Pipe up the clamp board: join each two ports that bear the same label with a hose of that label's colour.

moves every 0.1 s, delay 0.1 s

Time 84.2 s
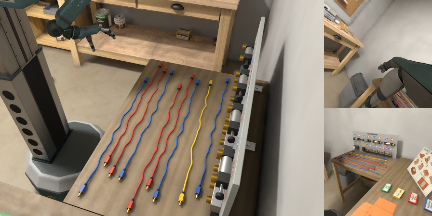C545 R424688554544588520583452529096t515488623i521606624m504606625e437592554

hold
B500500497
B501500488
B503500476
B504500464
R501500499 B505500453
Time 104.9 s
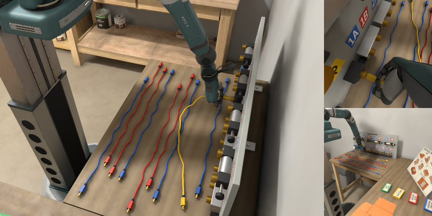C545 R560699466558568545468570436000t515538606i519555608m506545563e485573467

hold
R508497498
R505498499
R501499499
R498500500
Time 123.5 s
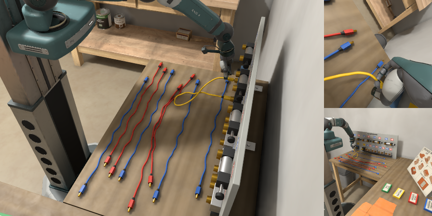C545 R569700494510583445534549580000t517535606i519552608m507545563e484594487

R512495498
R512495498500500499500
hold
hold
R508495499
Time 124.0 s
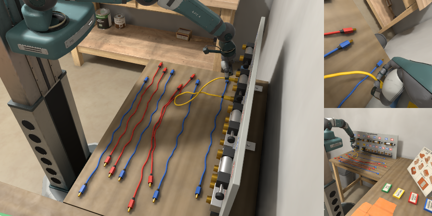C545 R570700493510583445534549580000t518535606i519551608m507545563e484596487

R505496500
R501498501
R498499501
hold
hold
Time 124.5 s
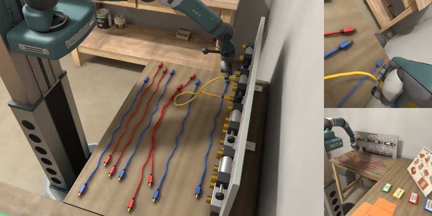C545 R570700493511583445535548580000t517536606i519552608m507546563e484593487

hold
R499499500t503522486i505480483m500499501
R498500501t502512494i502492492m500499504
Rt501498500i499508498m499499508
R498498502500500500500t500492500i498514499m499499509
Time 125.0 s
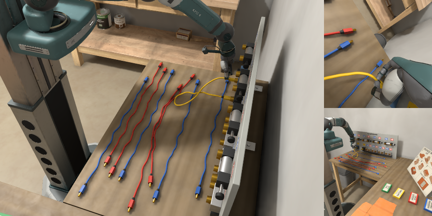C545 R569700494511583445535548580000t517535606i519552608m507545564e484592487

R498490507t501491501i498514499m500498505
R499482512501500500500m500499504
R497481512503506499500t500498500i499503500m500500502
R494485510505512498500i500499501m500501502
R493488509506516498500t500501500
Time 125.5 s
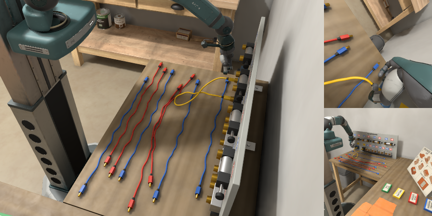C545 R568694498510584447538547580013t518527607i517567607m506543573e484586489

R493490508507518498500
R494491508508518497500
R494492507508517497500
R493492507508517498500
R493492506507516498500
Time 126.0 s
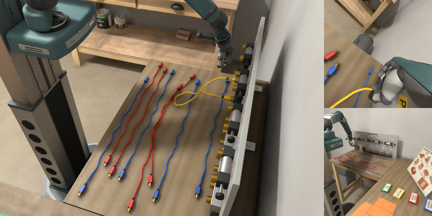C545 R564689502499590457564534569012t518528607i517566608m506543574e482575490

R496494504505510499500
hold
hold
hold
R497497502504507499500t498489501i498512500
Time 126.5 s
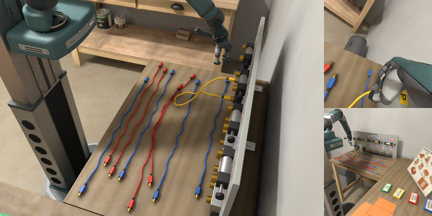C545 R562687505494593464574528561012t518528607i517566608m506543574e481571490

R494493505507514498500t497483509i497521513
R493493506509517498500t498477516i497531517
R492495506509517498500t500470514i500528512
R492497505509517498500t501476507
R492498505509516498500t500485501i501507499
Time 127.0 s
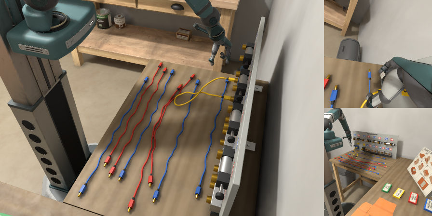C545 R559685507490597478587519545053t516503622i514599624m506544574e479566490

R491500504510516499500
R490502503510516499500i500501500
R490504503510516499500
R490505503510516498500
R490505503511516498500
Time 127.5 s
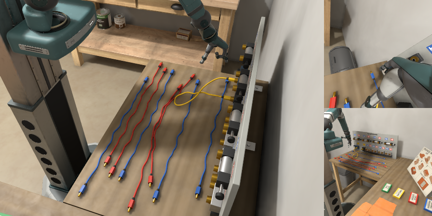C545 R555685510489599499598511519072t515488623i515606624m506544574e478562490

R490505503511516499500
R490506503511515499500
R491508502511515499500
R495511501511515499500
R499515500510513499500
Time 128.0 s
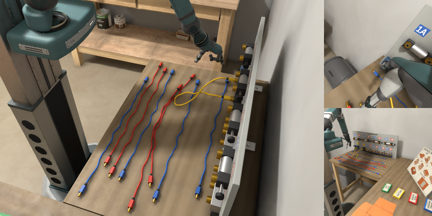C545 R550688513495597522599507491072t515488623i515606624m506544574e478561490

R505520498506509499500
R510522496
R508514497
R503505498500501500500
hold
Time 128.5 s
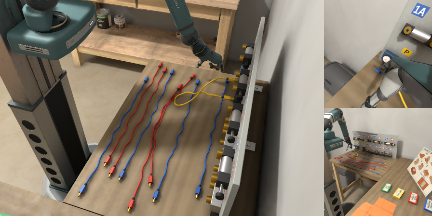C545 R552697513500595531597507478072t515488623i515606624m506544574e481570490

hold
hold
R506507498
R513514496
R517518495500501500500
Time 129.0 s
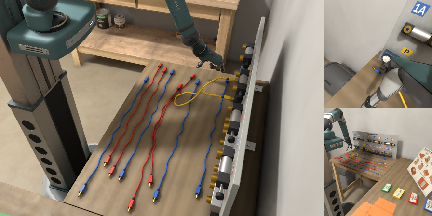C545 R554698512500595532597507478072t516488623i515606624m506544574e481571490

R519518495500502500500
R517516495
R514513495500501499500
R509512496
R505512497
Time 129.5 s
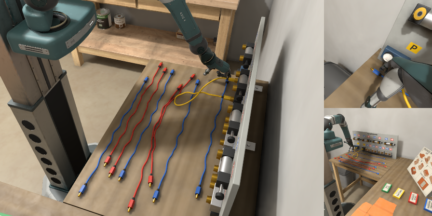C545 R562707510501595531597507476072t516488623i515606624m506544574e484584488

R502508498
hold
hold
hold
R496500502t500511501i500489501
